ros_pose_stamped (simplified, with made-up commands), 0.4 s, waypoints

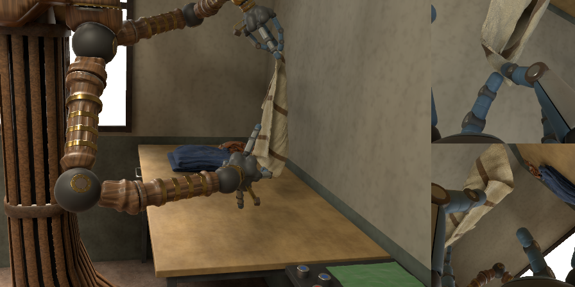R 613 -213 1035, 55 82 -14, -82 57 9, 70, tips 0 -45 179, 145 0 158, 0 45 179, -146 0 157. L 739 -28 1444, 64 -7 -76, -70 36 -62, 2, tips 0 9 179, 116 0 177, 1 -13 180, -115 0 177. Base. Camera 133 -1509 1484, 25 93 -26, 97 -24 7
right_pose: {position: {x: 0.6128, y: -0.2132, z: 1.0348}, orientation: {x: -0.324, y: 0.684, z: 0.333, w: 0.563}}
right_gripper: {position: 0.0698}
right_thumb: {thumb_x: 0.0000, thumb_y: -0.0448, thumb_z: 0.1789}
right_index: {index_x: 0.1452, index_y: 0.0000, index_z: 0.1583}
right_middle: {middle_x: -0.0004, middle_y: 0.0446, middle_z: 0.1790}
right_ring: {ring_x: -0.1456, ring_y: 0.0000, ring_z: 0.1572}
left_pose: {position: {x: 0.7393, y: -0.0279, z: 1.4443}, orientation: {x: -0.522, y: 0.781, z: -0.223, w: 0.262}}
left_gripper: {position: 0.0023}
left_thumb: {thumb_x: 0.0000, thumb_y: 0.0089, thumb_z: 0.1791}
left_index: {index_x: 0.1156, index_y: -0.0003, index_z: 0.1767}
left_middle: {middle_x: 0.0008, middle_y: -0.0130, middle_z: 0.1798}
left_ring: {ring_x: -0.1154, ring_y: 0.0000, ring_z: 0.1773}
base: {forward: 0.0000, left: 0.0000, turn_left: 0.000}

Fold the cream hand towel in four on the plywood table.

right_pose: {position: {x: 0.6247, y: -0.2068, z: 1.0318}, orientation: {x: -0.343, y: 0.640, z: 0.337, w: 0.600}}
right_gripper: {position: 0.0697}
right_thumb: {thumb_x: 0.0000, thumb_y: -0.0448, thumb_z: 0.1788}
right_index: {index_x: 0.1467, index_y: 0.0000, index_z: 0.1576}
right_middle: {middle_x: -0.0004, middle_y: 0.0447, middle_z: 0.1789}
right_ring: {ring_x: -0.1464, ring_y: 0.0000, ring_z: 0.1570}
left_pose: {position: {x: 0.7375, y: -0.0263, z: 1.4558}, orientation: {x: -0.533, y: 0.768, z: -0.227, w: 0.273}}
left_gripper: {position: 0.0000}
left_thumb: {thumb_x: 0.0000, thumb_y: -0.0048, thumb_z: 0.1709}
left_index: {index_x: 0.1157, index_y: -0.0003, index_z: 0.1766}
left_middle: {middle_x: -0.0001, middle_y: 0.0083, middle_z: 0.1670}
left_ring: {ring_x: -0.1154, ring_y: 0.0000, ring_z: 0.1774}
base: {forward: -0.0001, left: -0.0001, turn_left: 0.000}
